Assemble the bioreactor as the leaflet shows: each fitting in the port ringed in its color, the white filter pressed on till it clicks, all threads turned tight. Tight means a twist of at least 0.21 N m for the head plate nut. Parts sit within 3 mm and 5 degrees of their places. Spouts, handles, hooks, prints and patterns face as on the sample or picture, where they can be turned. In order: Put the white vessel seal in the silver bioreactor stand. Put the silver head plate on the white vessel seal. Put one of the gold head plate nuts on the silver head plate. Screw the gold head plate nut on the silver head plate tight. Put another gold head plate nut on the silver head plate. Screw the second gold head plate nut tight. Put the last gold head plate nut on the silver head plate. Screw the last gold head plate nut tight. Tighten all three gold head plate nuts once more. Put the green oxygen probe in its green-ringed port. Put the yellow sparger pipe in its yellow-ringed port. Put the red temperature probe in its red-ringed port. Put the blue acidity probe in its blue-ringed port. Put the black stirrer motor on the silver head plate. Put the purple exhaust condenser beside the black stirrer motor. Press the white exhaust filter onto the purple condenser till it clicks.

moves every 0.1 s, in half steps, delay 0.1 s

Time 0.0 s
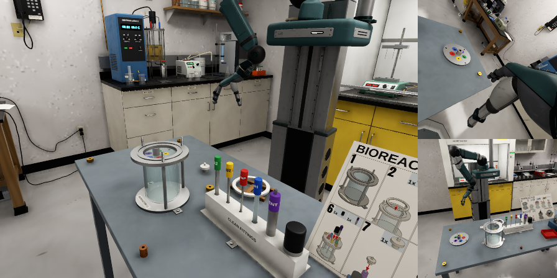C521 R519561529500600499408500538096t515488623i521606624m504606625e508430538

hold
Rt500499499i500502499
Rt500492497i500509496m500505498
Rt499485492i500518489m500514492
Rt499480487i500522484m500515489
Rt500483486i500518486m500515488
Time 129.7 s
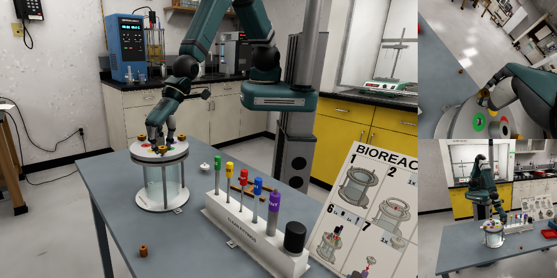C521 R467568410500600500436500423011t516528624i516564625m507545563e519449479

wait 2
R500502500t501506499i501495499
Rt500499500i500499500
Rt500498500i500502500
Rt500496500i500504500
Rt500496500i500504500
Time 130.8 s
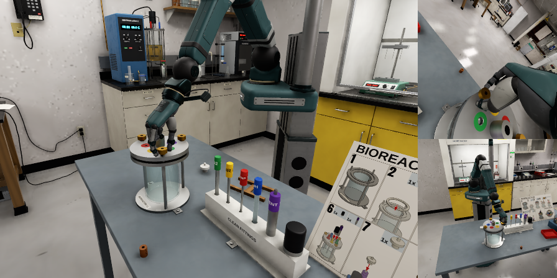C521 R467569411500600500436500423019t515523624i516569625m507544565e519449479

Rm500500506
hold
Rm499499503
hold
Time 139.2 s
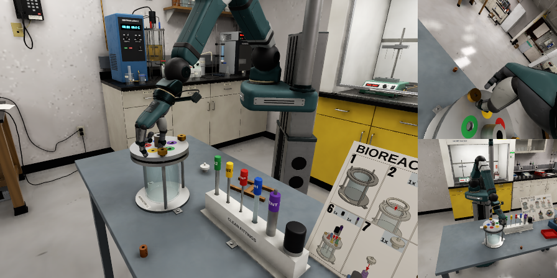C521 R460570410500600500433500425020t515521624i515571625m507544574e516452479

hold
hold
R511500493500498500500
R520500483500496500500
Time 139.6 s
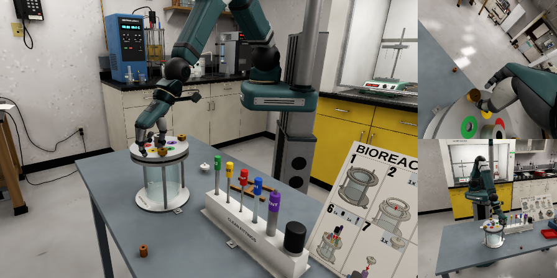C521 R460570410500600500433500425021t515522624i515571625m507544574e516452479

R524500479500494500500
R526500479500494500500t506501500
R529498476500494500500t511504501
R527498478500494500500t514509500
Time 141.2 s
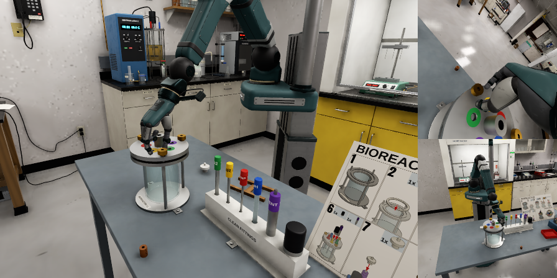C521 R461570411500600500433500425020t515521624i515569625m507544574e516452478

R522498479500494502500
R527498476498494500500t506503500
R527498474498494500500t509506500i499501500
R526500481500494500500t511511500
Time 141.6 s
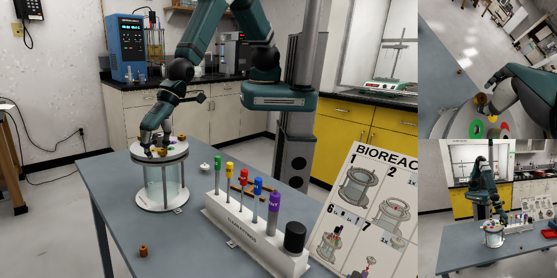C521 R466570407500600500437500422030t510513624i516571625m507544574e518452477

R534500512t507513499
R540500545t502507499
R520498546498502500500t498500500
R494500529500506500500
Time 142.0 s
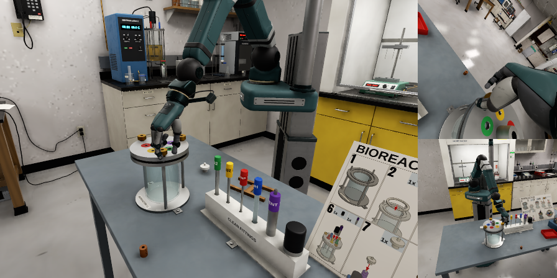C521 R472570409500600500439500421018t518525624i515572625m507544574e521449478

R478502519500506500500t497497500
R473502524500506500500
R472502530502508498500t499499500i499494500
R471502524502508498500i500490499
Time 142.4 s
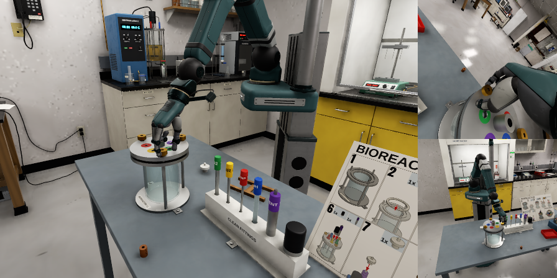C521 R470570414499600499436499423024t515522624i515579626m507544574e520448480

R465500490i501489499
R457498459i500495499
R477500459500498500500i500501500
R506500471500494500500
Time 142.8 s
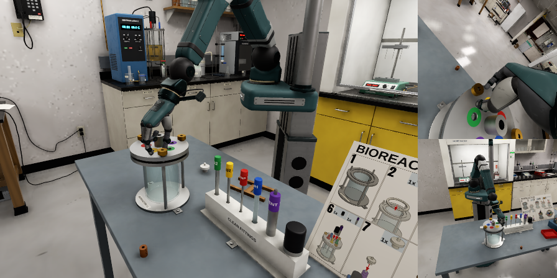C521 R461570411500600500433500425019t515522624i515569625m507544574e516452478

R524498479498494502500
R526500479498494502500t506503500
R527500474500494500500t510506500i500501500
R528500480500494500500t512510500
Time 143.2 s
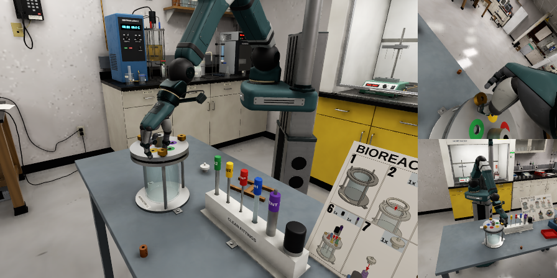C521 R465570408500600500437500423028t507514624i515571625m507544574e518452477

R535500510t509513500
R540500543t503507500
R520498546498504500500t498500500
R492498531500506500500t496498500
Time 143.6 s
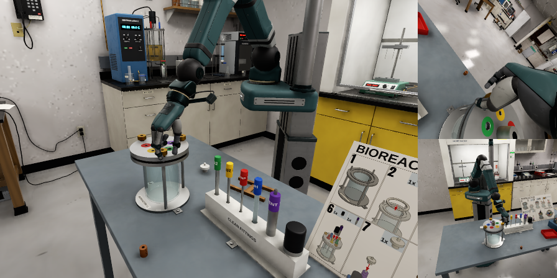C521 R472570409500600500439500421018t519525624i515572625m507544574e521449478

R478502521502506500500t497497500
R473502524502506500500
R472502530500508498500t499499500i498494500
R471502524500508498500i498490500
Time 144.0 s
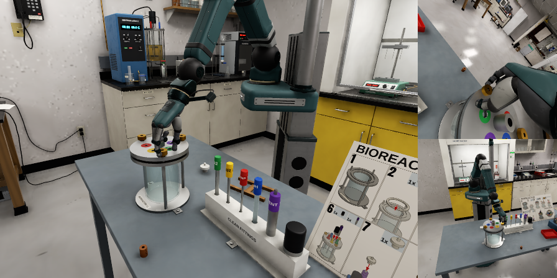C521 R470570414499600500436499423024t516522624i516580626m507544574e520448480

R464500488i500489499
R456500457i501495499
R477502459500498500500i501500500
R507500473500494500500i500503500
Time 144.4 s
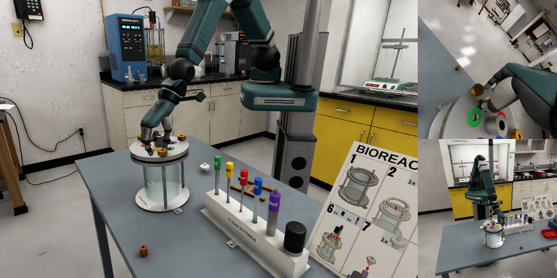C521 R461570411500600500433500425020t515521624i515569625m507544574e516452478

R524498481500494502500
R526498479498494500500t506503500
R527498474498494500500t509506500
R527500478500494500500t511510500
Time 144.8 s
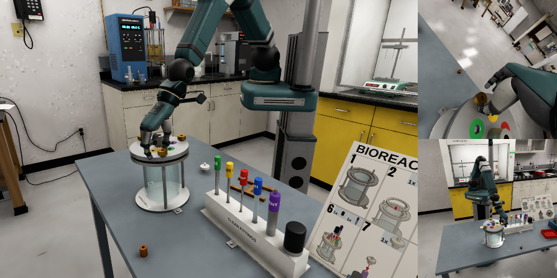C521 R466570407500600500437500422030t509513625i515572625m507544574e518452476

R535500510t509513499
R540500543t502506499
R520498548498504500500t498500500
R492500531500506500500
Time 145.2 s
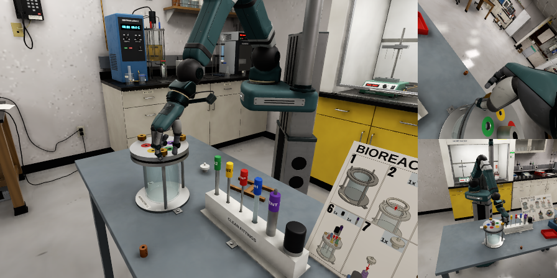C521 R472570409500600500439500421018t519524624i515572625m507544574e521449478

R478502519502506500500t497498500i500499500
R473502524500506500500i499496500
R474500530500508500500t499499500i499493500
R471500524i499490499
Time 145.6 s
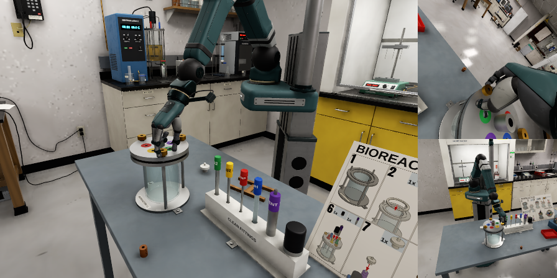C521 R470570414499600499436499423024t515522624i516579626m507544574e520448480

R463500491502504500500i500488499
R457500459
R477502459500498500500i500501500
R507500473500496500500
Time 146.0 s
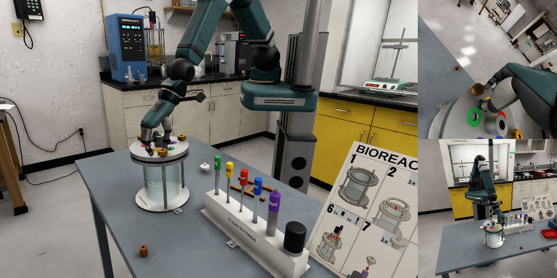C521 R462570412500600500434500425019t515522624i515569625m507544574e516451479

R524498481498494500500t502502500i500503500
R527498476498494500500t507503500
R525498475500494500500t509506500
R526498481498494500500t511511500
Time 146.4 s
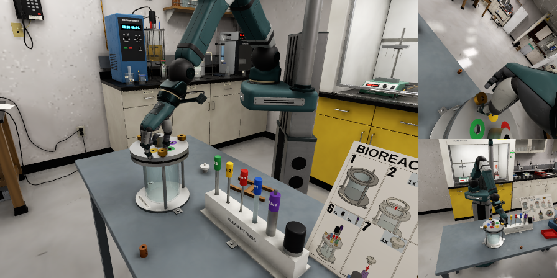C521 R466571407500600500437500422030t508513624i515572625m507544574e518452476

R535498510t510514499
R542500543t504508499
R520500546500502500500t498500500
R492500531500504500500t496497500
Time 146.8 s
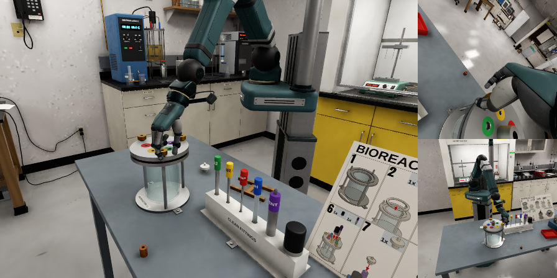C521 R472570409500600500439499421018t519525624i515572625m507544574e521449478

R476502519502506500500
R473502524502508498500t498498500
R470500530500508498500i498495500
R467500526500508500500i498491499
